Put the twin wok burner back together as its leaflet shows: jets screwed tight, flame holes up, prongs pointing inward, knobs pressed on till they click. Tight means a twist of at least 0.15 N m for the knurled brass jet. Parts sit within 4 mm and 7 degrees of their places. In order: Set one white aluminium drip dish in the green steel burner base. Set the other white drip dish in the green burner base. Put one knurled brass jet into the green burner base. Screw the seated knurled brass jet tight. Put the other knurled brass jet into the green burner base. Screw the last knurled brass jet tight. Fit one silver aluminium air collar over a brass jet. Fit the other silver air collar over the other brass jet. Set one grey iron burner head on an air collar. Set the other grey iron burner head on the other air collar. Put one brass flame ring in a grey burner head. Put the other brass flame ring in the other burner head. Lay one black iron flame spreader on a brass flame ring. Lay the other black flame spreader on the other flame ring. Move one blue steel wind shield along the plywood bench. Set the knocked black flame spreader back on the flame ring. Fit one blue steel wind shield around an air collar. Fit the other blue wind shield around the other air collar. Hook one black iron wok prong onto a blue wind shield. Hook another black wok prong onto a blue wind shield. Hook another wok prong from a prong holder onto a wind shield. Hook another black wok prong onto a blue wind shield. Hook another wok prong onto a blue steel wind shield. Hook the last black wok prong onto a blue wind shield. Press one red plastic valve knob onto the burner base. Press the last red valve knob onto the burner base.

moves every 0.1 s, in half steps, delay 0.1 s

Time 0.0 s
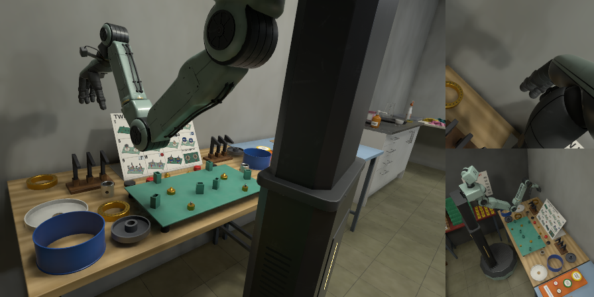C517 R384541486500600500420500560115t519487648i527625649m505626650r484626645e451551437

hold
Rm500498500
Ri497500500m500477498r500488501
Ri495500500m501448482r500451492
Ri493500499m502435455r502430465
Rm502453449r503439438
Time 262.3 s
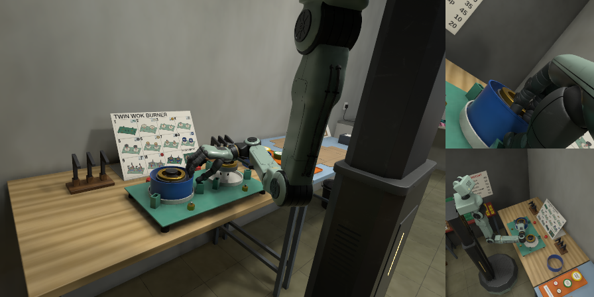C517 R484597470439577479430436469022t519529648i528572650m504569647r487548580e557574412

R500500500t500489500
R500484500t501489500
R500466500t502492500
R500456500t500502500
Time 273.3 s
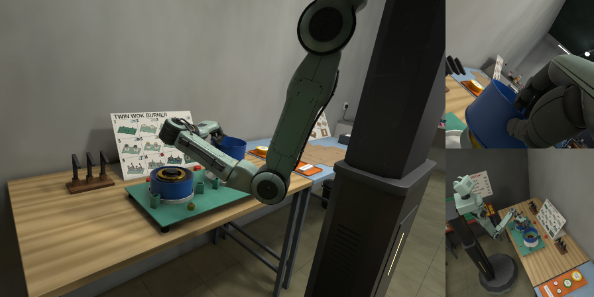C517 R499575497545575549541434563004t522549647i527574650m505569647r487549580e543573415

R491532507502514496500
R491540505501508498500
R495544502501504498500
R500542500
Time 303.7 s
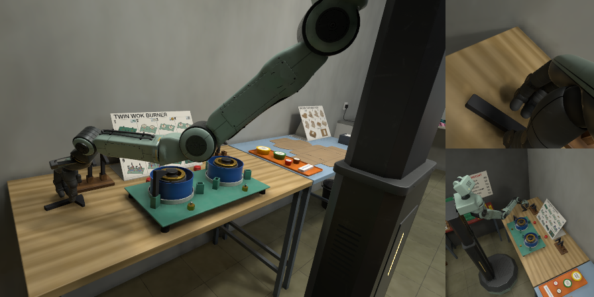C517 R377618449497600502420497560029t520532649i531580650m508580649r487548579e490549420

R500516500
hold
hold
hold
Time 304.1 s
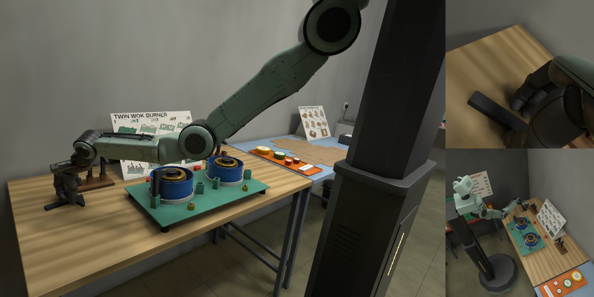C517 R377620449497600502420497560030t519531649i531580650m508580649r487548579e489548420

R501504498t501501499
R500500496
R496498494
R495500496
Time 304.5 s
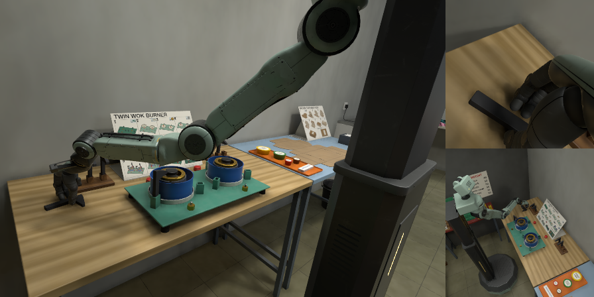C517 R377620449497600502420497560029t520532648i531580650m508580649r487548579e489548420

R497502497
R501506498
Rt500500501
Rt500499501
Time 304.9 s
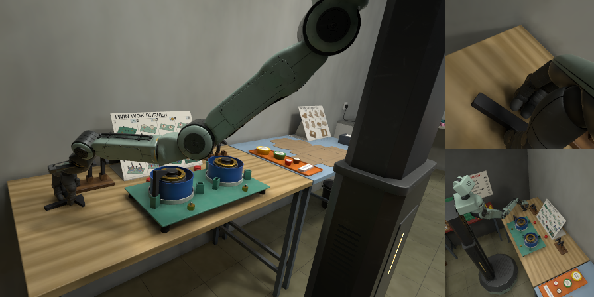C517 R376620448497600502420496560029t520533648i531580650m508580649r487548579e489547420

hold
hold
R503504503499500497500
R504502506496500494500
hold
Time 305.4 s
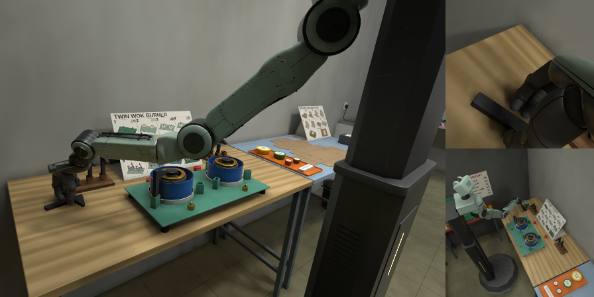C517 R377620448498600501420498560028t520533649i531580650m508580649r487548579e488547420

R501502503
hold
hold
Rt499503500i500497500m500497500
Rt499505500i500496500m500496500
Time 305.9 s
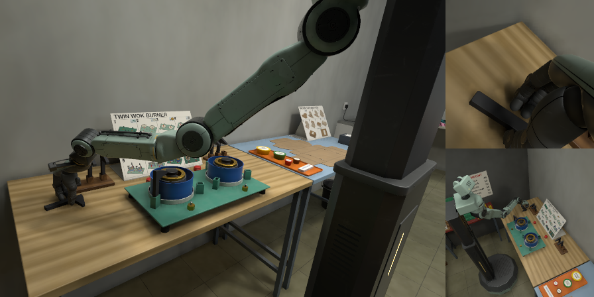C517 R377620449500600500420500560029t520532649i531580650m508580649r487548579e487546421

Ri500496500m500496500
Rt500505500i500495500m500496500
Rt500505500i500496500m500496500
Rt500505499i500495500m500496500
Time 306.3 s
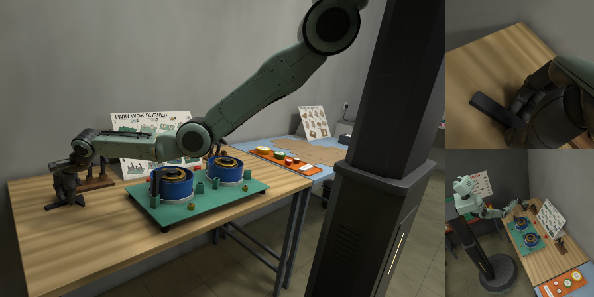C517 R377620449500600500420500560021t520536649i531576650m508576650r487548579e487546421

R500504500t500506499i499500500m500495500
Rt500508498i499497499m500498499
Rt502520494i498491497m499493496r500501497
Rt503531488i498485494m499487493r500500496
Rt504533487i498484494m499485493
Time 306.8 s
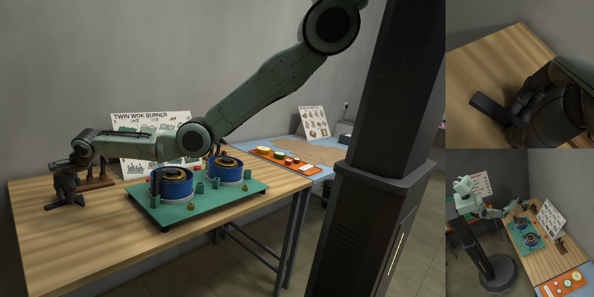C517 R377620449500600500420500560016t520538649i530573650m508573650r487548579e487546421

Rr500500497
Rr500500497
Rr500500497
Rr500501497
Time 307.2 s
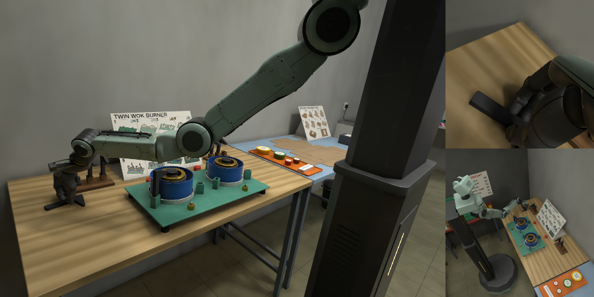C517 R377620449500600500420500560014t520540649i531572649m509573649r487549574e487546421

R499498502r500501497
R499490502
R501476498507500494500r500501497
R505456493517502486500
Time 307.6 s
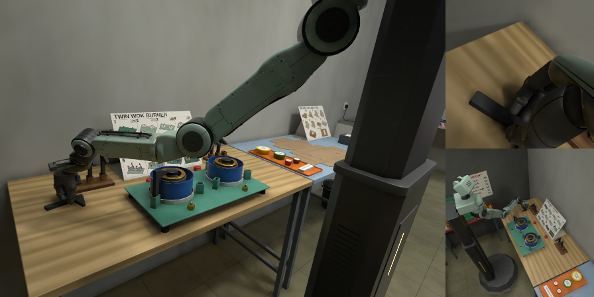C517 R377620449500600500420500560014t520540649i531572649m509573649r487550570e488546421

R511444494524502480500
R517442496525502478500r500502499
R522446499526504476500
R526450500526504476500
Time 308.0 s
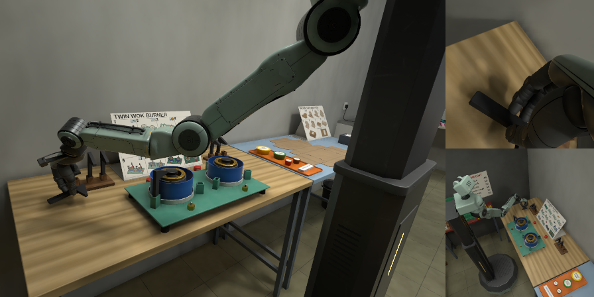C517 R380610449513598515421501561014t520540649i531572649m509573649r487551568e485544417

R532452503526504476500
R535454504526504474500
R541456507526504474500
R544460508526504474500
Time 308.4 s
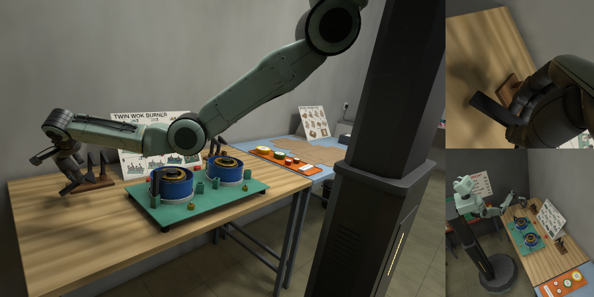C517 R388599450530589533423503564014t520540649i531572649m509573649r487552568e482542412

R547462512526504476500
R550466515526504476500
R554470517526504474500
R557472518526504474500
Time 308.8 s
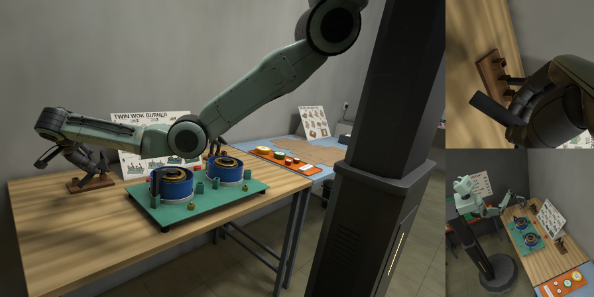C517 R399591453546575548425503567014t520540649i531572649m509573649r487552568e484543409

R561474520526504476500
R565480521526504476500
R562482529526504474500
R558486538526504474500
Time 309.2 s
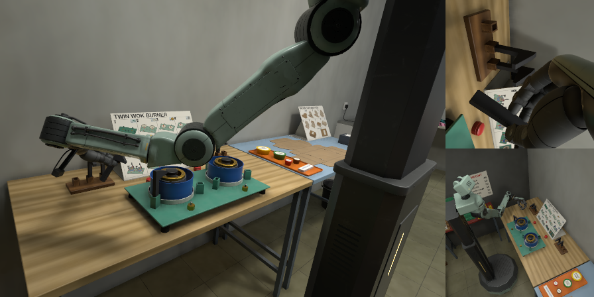C517 R413585458559556559428503569014t520540649i531572649m509573649r487552568e489548407

R556490546526504474500
R557496551526504476500
R559500554526504476500
R561502555526504476500
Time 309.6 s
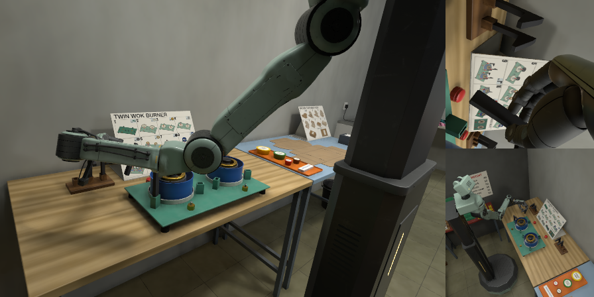C517 R426582468569532565430502572014t520540649i531572649m509573649r487552568e494553409

R563506556526504476500
R566512559526504476500
R552510546521502481500
R524504521
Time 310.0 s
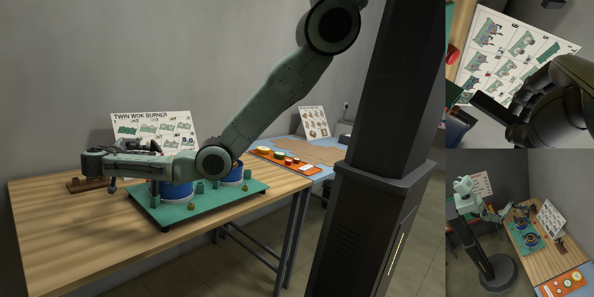C517 R440583481574506567433500574014t520540649i531573649m509573649r487552568e502558414

hold
R499498497
hold
R500504500498504499500
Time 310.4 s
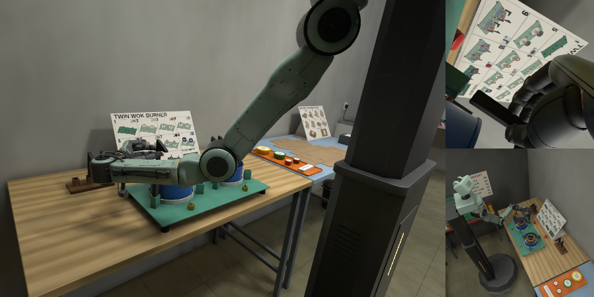C517 R443583484574500567433500574014t520540649i531573649m509572649r487552568e504560414

R498516499496508500500
R498522499497506501500
R501524498497504501500
R500516500
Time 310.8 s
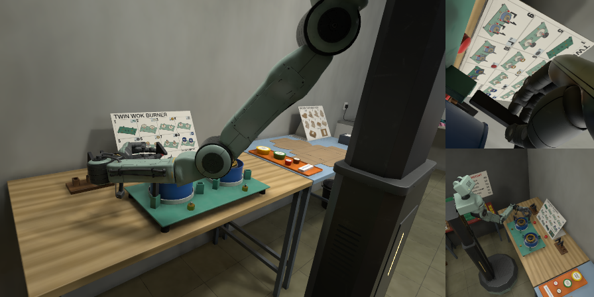C517 R443586484577501564436501577014t520540649i531573649m509572649r487552568e501557415

hold
hold
Rt502532487
hold
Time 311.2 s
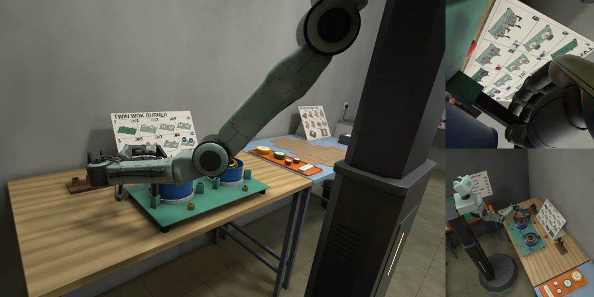C517 R443588484577502563437501577014t520540649i531573650m509572649r487552568e500556415

hold
hold
R501498498
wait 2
R500506500
R500512500
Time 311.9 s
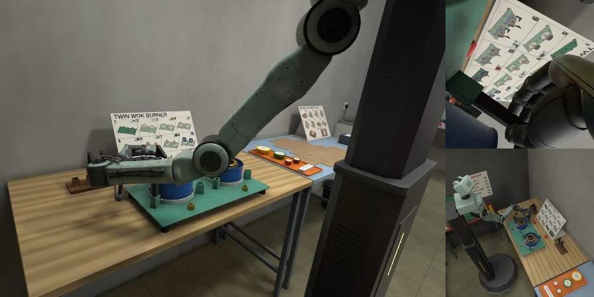C517 R443588483577502563437501577014t520540649i531573650m509572649r487552568e500557415

R500514500
R500514500
hold
hold
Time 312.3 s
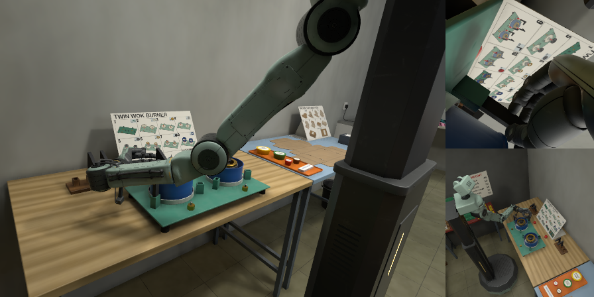C517 R443592484577502563437501577014t520540649i531573650m509572649r487552568e498555415

R501498498
Rt501531488
R500500500t500524491i498488496m499490495
R500500500t500508498i499496499m499496499
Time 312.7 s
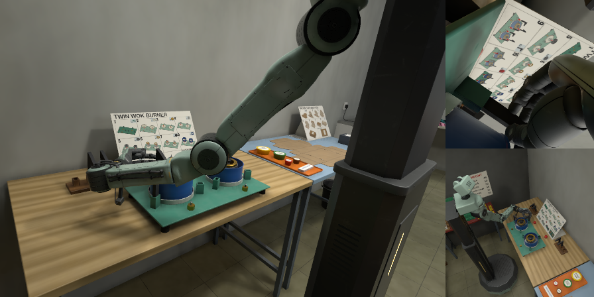C517 R443592483577502563437501577014t520540649i531573650m509572649r487552568e498555415

Rt500499500i500501500m500501500
hold
Ri500501500m500501500
Rt499500500m500501500
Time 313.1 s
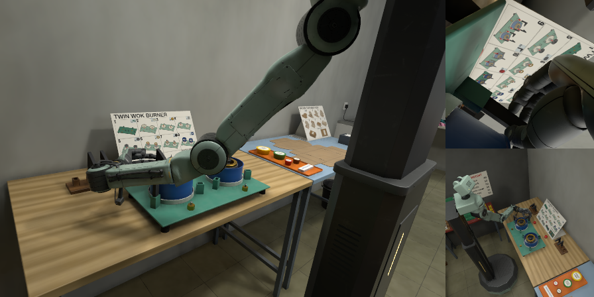C517 R443592483577502563437501577018t522537649i531574650m509574649r487552568e498555415

Rt498498500i500503500m500503500
Rt498496499i500504499m500504499
Rt497496499
Rt496496499i500501500m500501500
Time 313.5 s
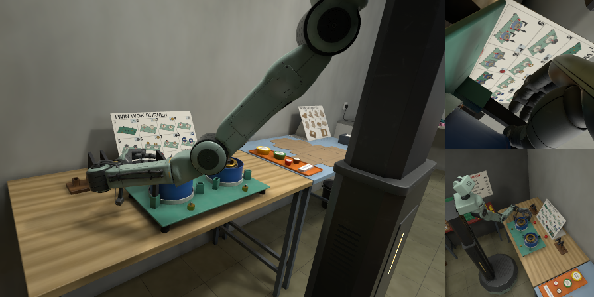C517 R443592483577502563437501577021t523537649i531577650m509577649r487552568e498555415

Ri500499500m500499500
R499498497t496497500
R496498494i500499500m500499500
R492498492t496498501
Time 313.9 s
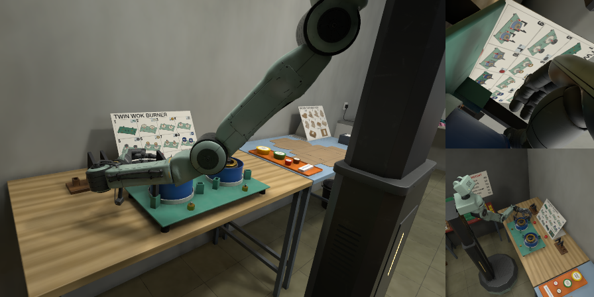C517 R443592483577502563437501577024t522534648i531578649m509577649r487552568e498555415

R491498492t496499501
R488496488i500501500m499501500r500496512
R483492484t498509498i499496499m499496499r500496510
R479486482t498501500i500501501m500501501r500499507
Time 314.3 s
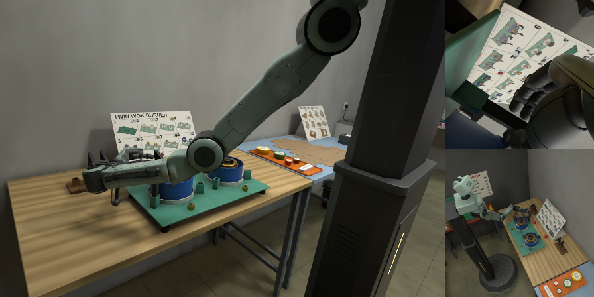C517 R441592481577502563437501577026t521532649i531577649m509577649r487551570e495553414

R480482481500500500500t501500500i500501501r500500503
R479470482
R482464486
R492474492r500500501
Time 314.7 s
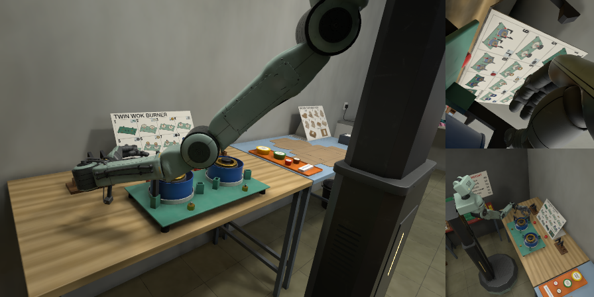C517 R436587477577502564436501577024t519535648i531578650m508578650r487549579e491550413

R499490497
hold
hold
R491500500497492503500t500503500i500497500m500497500
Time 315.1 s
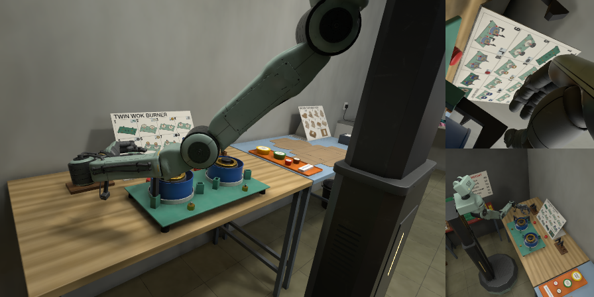C517 R435584476577502563436501577025t519534648i531578650m508578650r487549580e491550412

R483498499492484508500i500497499m500498499
R478496499491478511500t501513497i499493498m499494498r500500497
R473492501487472514500t500501500i500499500m500499500r499500500
R471492503486470513500t500505499i500498500m500498500r500500499
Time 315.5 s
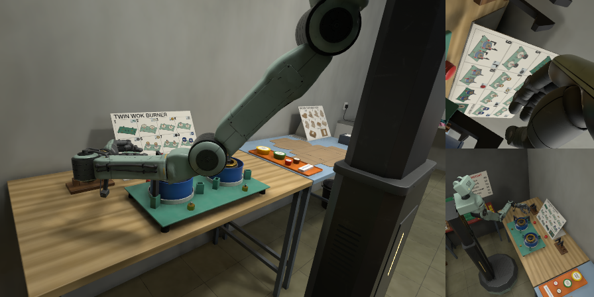C517 R430584476568511573427501568013t520541647i530573649m508574649r487549578e497555411

R471494503486470513500t501511496i499494498m500494498r500500498
R471494503484470511500t500497501i500501500m500501501r500500501
R471494503483470510500r500500502
R471494503483470510500i501505502
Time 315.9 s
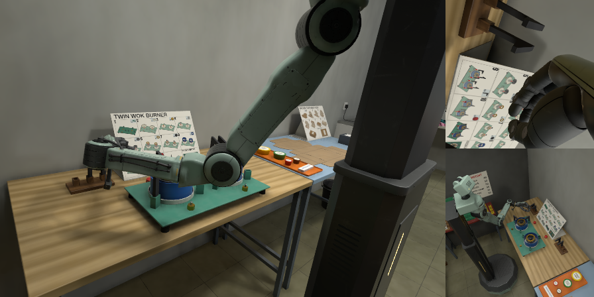C517 R423583477548526584413501550008t520545647i530571649m508572649r486548578e507561411

R471494503483470510500
R472494505482472507500
R472494505482472507500
R472494505480470507500
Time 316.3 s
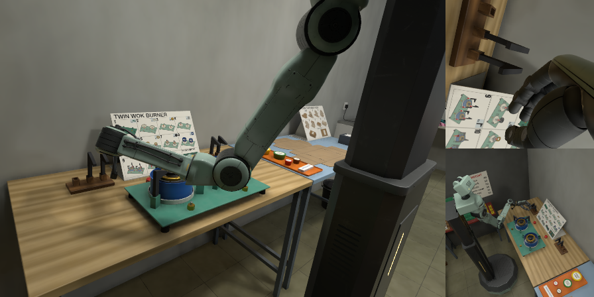C517 R415582478527541587404501529018t520538649i531575650m508575650r486549580e513564413

R472496505481470505500
R471494507481470505500
R471494507480470502500
R469494506478470501500
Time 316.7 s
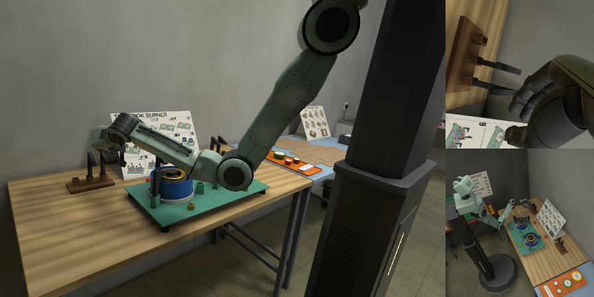C517 R407581479506554584400500506018t520538649i531575650m508575650r486549580e517566416

R469496506478472501500
R470496509478472499500
R470494509479470498500
R468496508480470496500
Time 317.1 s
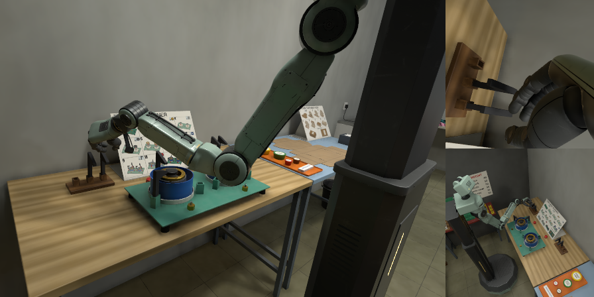C517 R400581480488567573401500484018t520538649i531575650m508575650r486549580e515564421

R467496510478470495500
R467498510478470495500
R467498510479472493500
R467498510480472491500
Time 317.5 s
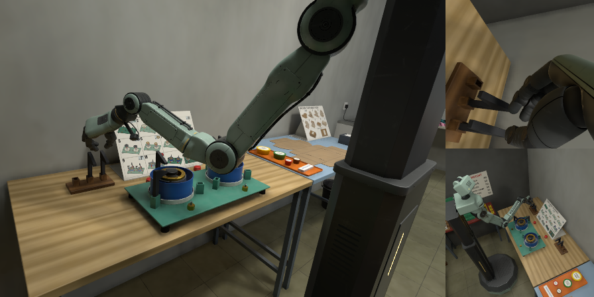C517 R392580481476577558407500462018t520538649i531575650m508575650r486549580e509560429

R466496509480470491500
R466500507481470489500
R468502508481472488500
R473508508485476489500
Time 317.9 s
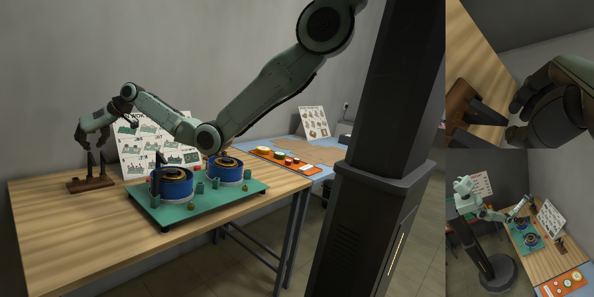C517 R384580482471587541418500443018t520538649i531575650m508575650r486549580e498550439

R478510506488480493500
R488508503493490497500
hold
hold
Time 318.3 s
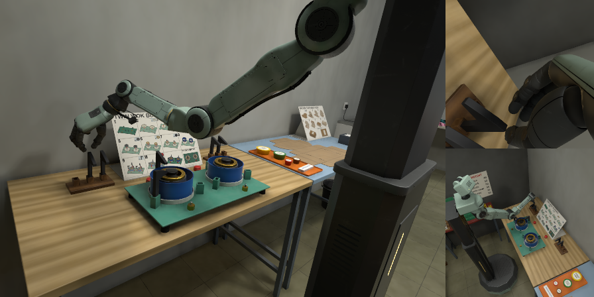C517 R380582482471591531425499434018t520538649i531575650m508575650r486549580e491540447

R503498499500500500500
R500500500
hold
R500504500
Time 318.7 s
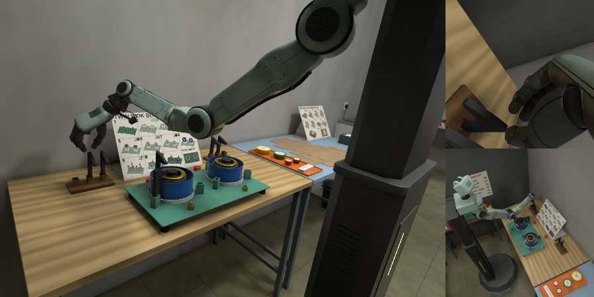C517 R380582482471591531425499434018t520538649i531575650m508575650r486549580e491540447

R501524498
R501546498
R501554498498500499500
R500550500
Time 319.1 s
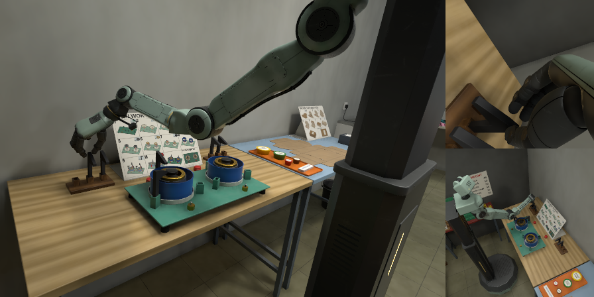C517 R380589482472591531425499434018t520538649i531575650m508575650r486549580e491541446

R500528500
R502508501
hold
hold
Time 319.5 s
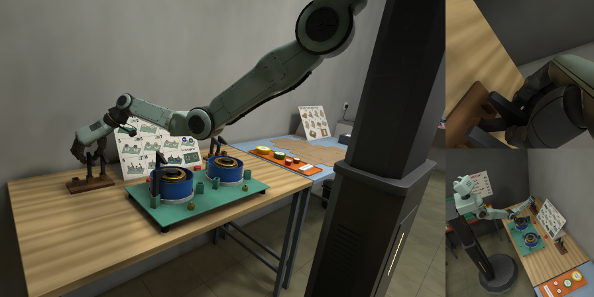C517 R380594482472591531425499434018t520538649i531575650m508575650r486549580e491541446

Rt500502500i500498500m500498500
Rt500505500i500495500m500495500
Ri500495500m500494500
Rt500505500i500494500m500494500
Rt500499500i500494500m500499500
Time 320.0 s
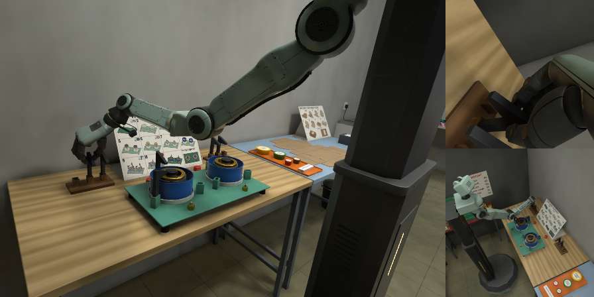C517 R380594482472591531425499434011t520541649i531571650m508571650r486549580e491541446

Rt500506498i499497499m500497498r500500499
Rt502519493i498493496m499492495r500500497
Rt503531488i497489494m499487493r500500496
Rt504531487i497486494m499486493
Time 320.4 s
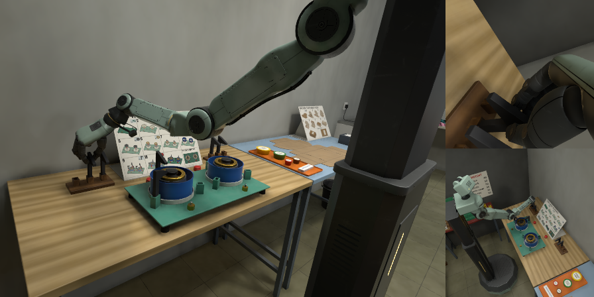C517 R380594482472591531425499434008t520542648i531569650m508569649r486549579e491541446

Rr500500497
R501496498r500500497
R501484498r500500497
R500470500r500501497
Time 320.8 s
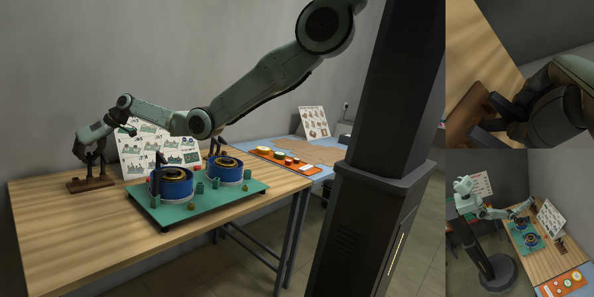C517 R380594482472591530425499433006t520544648i530569650m509569649r487549574e491541446

R498458499t503529488r500501497
R503458499
R503452499r500501497
R502442501
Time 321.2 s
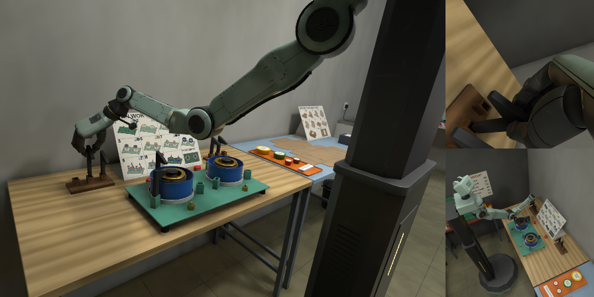C517 R380586482471591531425499434006t520544648i530569650m509569649r486550571e491541446

R506422501500502500500
R516404503500506500500r500501498
R534402506500514500500
R552410510498520499500
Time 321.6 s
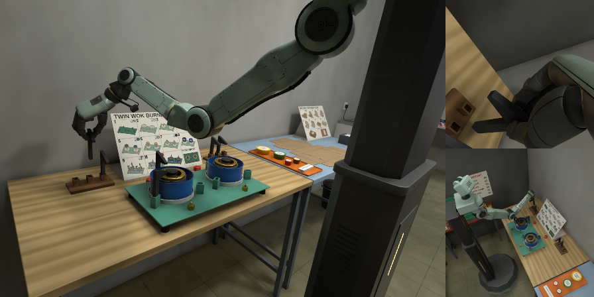C517 R383568483472591532423499436006t520544648i530569650m509569649r486551568e491540447

R568432514498526499500
R582452518499532497500
R592476518499536497500
R594492519499538497500
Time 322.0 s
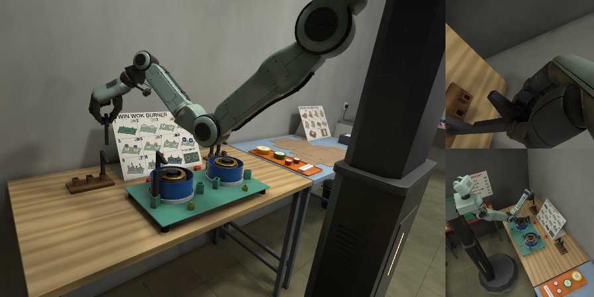C517 R399554486479591536411498454006t520544648i530569650m509569649r486551567e497546446

R596500520499538497500
R596502520499538497500
R596504520499538497500
R598502521499538497500
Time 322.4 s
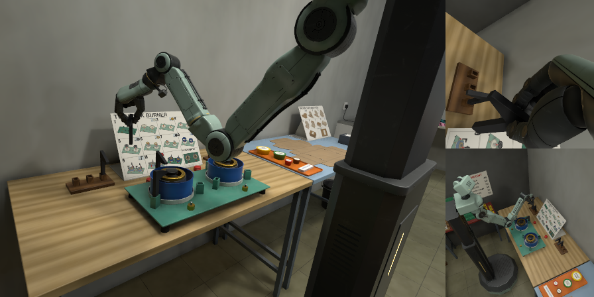C517 R421554490490591540402498481006t520544648i530569650m509569649r486551567e508556442

R596502520499538497500
R595502522499538497500
R597502522499538497500
R595502522499538497500
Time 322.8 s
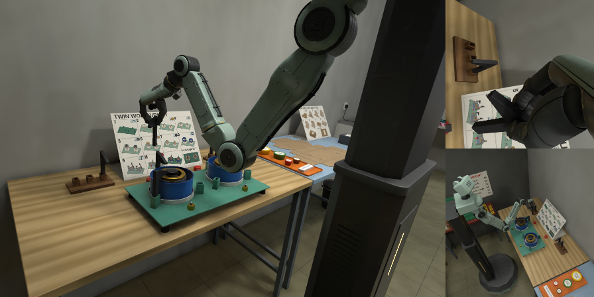C517 R442555495502592540400498509006t520544648i530569650m509569649r486551567e518562438

R595502522499538497500
R598502521499538497500
R597502522501538498500t502528488
R595502522499538497500
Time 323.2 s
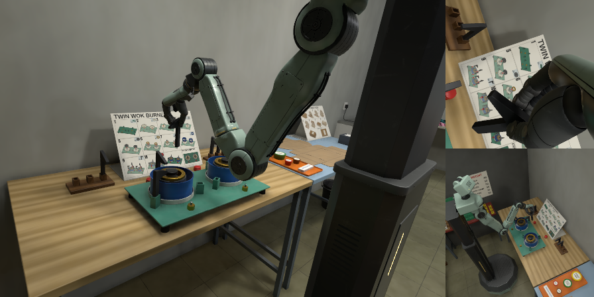C517 R464555499513592537407498537006t520544648i530569650m509569649r486551567e527566435

R595502522499538497500
R597502522499538497500
R597502522499538497500
R597500522500538500500
